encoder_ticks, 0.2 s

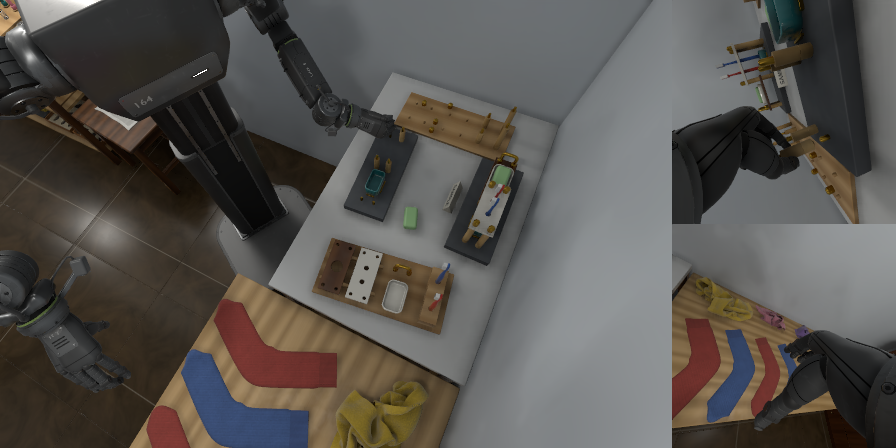R joints -31 128 2 125 46 -28 89, 469 -320 336, 0 0 -100, 100 0 0, 81, tips 13 -10 103, 18 89 104, 3 90 105, -11 90 102, -24 88 86. L joints -45 15 6 110 -63 -51 33, 210 459 87, -12 86 -50, -99 -14 0, 5, tips 14 -26 104, 13 -50 106, 6 -37 56, -9 -35 50, -18 -34 46. Torso joints 923. Base. Camera 748 12 978, -37 15 -92, 54 84 -8
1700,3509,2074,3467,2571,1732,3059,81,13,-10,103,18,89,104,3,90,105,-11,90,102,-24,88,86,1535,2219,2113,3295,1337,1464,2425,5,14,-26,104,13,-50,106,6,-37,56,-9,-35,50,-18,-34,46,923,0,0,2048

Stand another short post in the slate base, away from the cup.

1699,3509,2074,3467,2571,1732,3059,81,13,-10,103,18,89,104,3,90,105,-11,90,102,-24,88,86,1543,2217,2110,3277,1326,1469,2436,0,14,-34,102,14,-43,104,6,-37,57,-9,-35,50,-17,-34,45,923,0,0,2048
